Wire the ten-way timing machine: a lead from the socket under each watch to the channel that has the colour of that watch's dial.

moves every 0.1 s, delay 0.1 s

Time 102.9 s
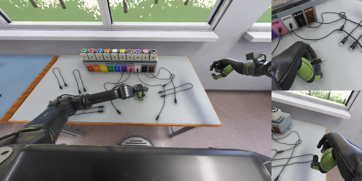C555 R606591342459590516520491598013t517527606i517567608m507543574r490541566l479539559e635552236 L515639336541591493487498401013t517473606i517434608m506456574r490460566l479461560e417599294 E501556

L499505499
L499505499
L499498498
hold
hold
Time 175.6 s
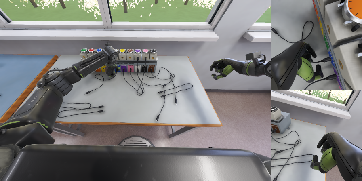C555 R607592343460590516519491598013t517527606i517567608m506543574r490540566l479539560e635551236 L463627382543583536587451508013t518473607i517433608m506457574r490459564l478460558e416575307 E501556

L493473472503514500500r500501501e469489486
L494476471501513501500e473488487
L494481472500512501500e477491487
L496489477500509500500e484495490
L497495484500505500500
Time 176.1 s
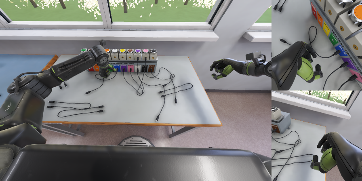C555 R607592343460590516519491598013t517527606i517567608m506543574r490540566l479539560e635551236 L461615368551581529586452483012t517472607i517434608m506457574r490460566l478460559e400571300 E501556

L498499492
L498499497500501500500
hold
hold
B500501500
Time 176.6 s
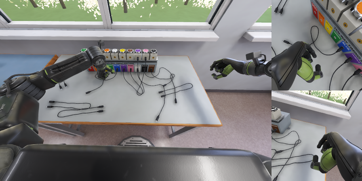C555 R607591343460590516519491598013t517527606i517567608m506543574r490540566l479539560e635551236 L460613363552581526585452479012t517472607i517434608m506457574r490460566l478460559e397570298 E501556

B503508500
B509521500
B515535499
B519546499
L494502502 B521551500
